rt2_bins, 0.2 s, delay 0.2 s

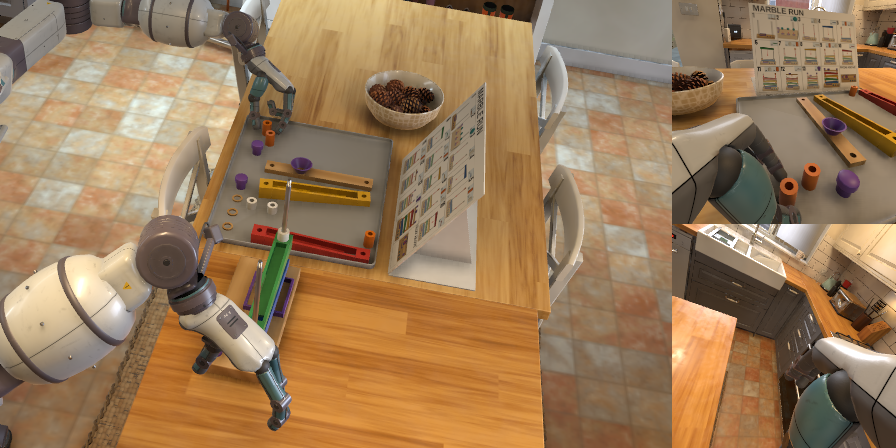R 777 -553 288, 0 0 -100, 87 -50 0, 119, tips 21 -14 152, 30 130 154, 6 130 155. L 745 485 25, -8 -56 -82, -99 13 1, 19, tips 22 -31 153, 22 -86 155, 9 -55 93. Base. Camera 816 -1385 1345, 6 75 -65, 99 3 12

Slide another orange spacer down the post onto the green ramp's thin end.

0 128 128 128 128 128 128 0 128 128 128 128 128 128 128 128 128 128 128 128 128 128 128 231 127 124 128 129 134 128 128 128 128 128 128 128
